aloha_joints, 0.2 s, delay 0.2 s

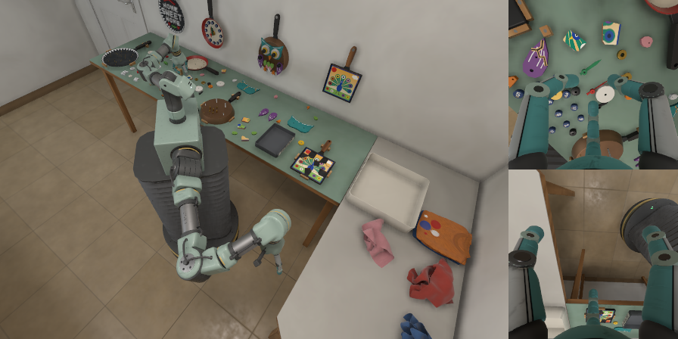R joints 154 93 -130 107 -148 152 25, 311 -538 206, 0 0 -100, -31 95 0, 142, tips 0 -82 147, 71 41 147, -71 41 147. L joints 95 128 -84 75 -130 104 -30, 3 807 123, 11 20 -97, 55 80 23, 48, tips 0 32 147, 28 -16 147, -27 -16 147. Torso joints 324. Base. Camera 160 -827 1128, 14 58 -80, 98 -17 5
[1.659, 2.242, -1.463, 1.316, -2.261, 1.811, -0.532, 0.34, 0.000, 0.032, 0.147, 0.028, -0.016, 0.147, -0.027, -0.016, 0.147, 2.696, 1.619, -2.262, 1.872, -2.585, 2.652, 0.438, 1.00, 0.000, -0.082, 0.147, 0.071, 0.041, 0.147, -0.071, 0.041, 0.147, 0.324, 0.000, 0.000, 0.000]

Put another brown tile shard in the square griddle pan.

[1.795, 2.140, -1.556, 0.899, -2.265, 1.651, -0.573, 0.34, 0.000, 0.032, 0.147, 0.028, -0.016, 0.147, -0.028, -0.016, 0.147, 2.696, 1.614, -2.254, 1.867, -2.594, 2.669, 0.423, 1.00, 0.000, -0.082, 0.147, 0.071, 0.041, 0.147, -0.071, 0.041, 0.147, 0.319, 0.000, 0.000, 0.000]
